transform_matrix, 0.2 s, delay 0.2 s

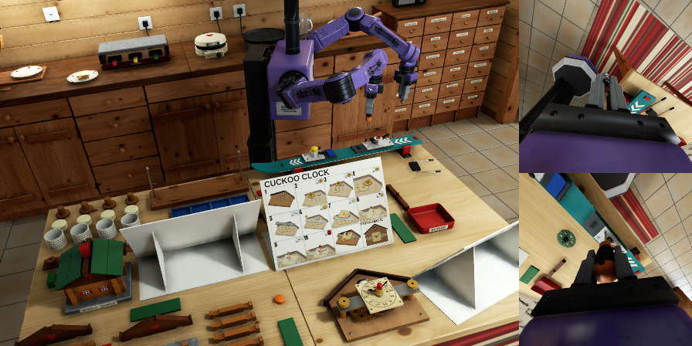R 366 -131 236, -3 1 -100, 13 99 0, 33. L 536 141 168, 0 0 -100, 70 -71 0, 12. Base. Camera 246 -1825 1078, -17 80 -57, 98 17 -6
right matrix: -0.992 0.125 -0.033 0.366 0.125 0.992 0.008 -0.131 0.033 0.004 -0.999 0.236; gripper: 0.033
left matrix: 0.711 0.703 0.001 0.536 0.703 -0.711 0.002 0.141 0.002 -0.001 -1.000 0.168; gripper: 0.012
base: 0.000 0.000 0.000

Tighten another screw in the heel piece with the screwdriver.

right matrix: -0.944 0.330 -0.030 0.366 0.329 0.944 0.015 -0.132 0.033 0.004 -0.999 0.227; gripper: 0.000
left matrix: 0.711 0.703 0.001 0.536 0.703 -0.711 0.002 0.141 0.002 0.000 -1.000 0.168; gripper: 0.000
